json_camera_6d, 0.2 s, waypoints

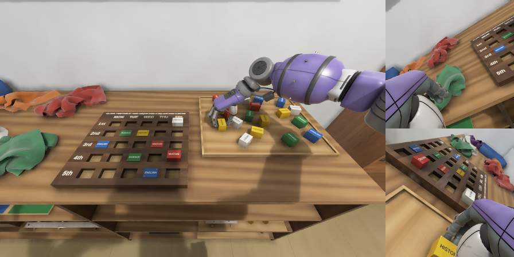R 114 -23 553, 0 71 70, -100 1 -1, 31, tips 15 22 124, 24 68 126, 6 69 125, -10 40 66. L -499 141 162, 0 72 70, 18 69 -70, 96, tips 15 12 123, 21 -106 124, 4 -106 125, -13 -107 122. Base. Head -10 44. Camera 1207, 0 -72 -70
{"right": {"position": [0.114, -0.023, 0.553], "rotation": [0.013, 0.700, -0.714, -1.000, 0.007, -0.011], "gripper": 0.031, "thumb": [0.015, 0.022, 0.124], "index": [0.024, 0.068, 0.126], "middle": [0.006, 0.069, 0.125], "ring": [-0.010, 0.040, 0.066]}, "left": {"position": [-0.499, 0.141, 0.162], "rotation": [0.984, -0.125, 0.127, 0.179, 0.686, -0.705], "gripper": 0.096, "thumb": [0.015, 0.012, 0.123], "index": [0.021, -0.106, 0.124], "middle": [0.004, -0.106, 0.125], "ring": [-0.013, -0.107, 0.122]}, "base": [0.000, 0.000, 0.000], "head": [-0.179, 0.774]}

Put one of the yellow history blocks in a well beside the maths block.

{"right": {"position": [0.114, -0.023, 0.553], "rotation": [0.013, 0.700, -0.714, -1.000, 0.007, -0.011], "gripper": 0.022, "thumb": [0.015, 0.027, 0.124], "index": [0.024, 0.061, 0.125], "middle": [0.006, 0.064, 0.125], "ring": [-0.010, 0.040, 0.066]}, "left": {"position": [-0.499, 0.141, 0.162], "rotation": [0.984, -0.125, 0.127, 0.179, 0.686, -0.705], "gripper": 0.096, "thumb": [0.015, 0.012, 0.123], "index": [0.021, -0.106, 0.124], "middle": [0.004, -0.106, 0.125], "ring": [-0.013, -0.107, 0.122]}, "base": [0.000, 0.000, 0.000], "head": [-0.178, 0.774]}
